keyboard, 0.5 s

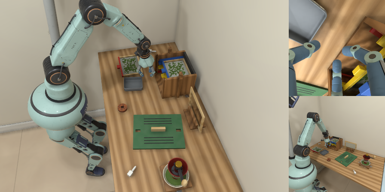R 22 1063 1054, 16 99 3, 97 -16 20, 38, tips 0 -42 147, 17 10 147, -16 10 147. Base. Camera 1164, -1 77 63, 100 1 0

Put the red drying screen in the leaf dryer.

> a102 f2 w83 k1 j4 x1
